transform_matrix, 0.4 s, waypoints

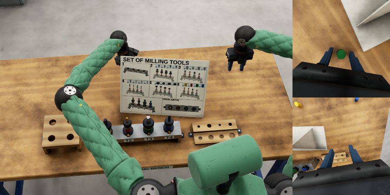R 721 -204 1051, 0 0 -100, 8 -100 0, 47. L 916 288 818, -27 -27 -93, -70 71 0, 51. Base. Camera -387 272 2426, 57 -3 -82, -5 -100 0
right matrix: 0.997 0.081 0.003 0.721 0.081 -0.997 0.001 -0.204 0.003 -0.001 -1.000 1.051; gripper: 0.047
left matrix: -0.660 -0.702 -0.267 0.916 -0.650 0.712 -0.266 0.288 0.377 -0.002 -0.926 0.818; gripper: 0.051
base: 0.000 0.000 0.000

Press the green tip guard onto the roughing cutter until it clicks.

right matrix: 0.997 0.081 0.004 0.721 0.081 -0.997 0.001 -0.204 0.004 -0.001 -1.000 1.052
left matrix: -0.656 -0.707 -0.265 0.916 -0.656 0.707 -0.262 0.288 0.373 0.002 -0.928 0.818; gripper: 0.011
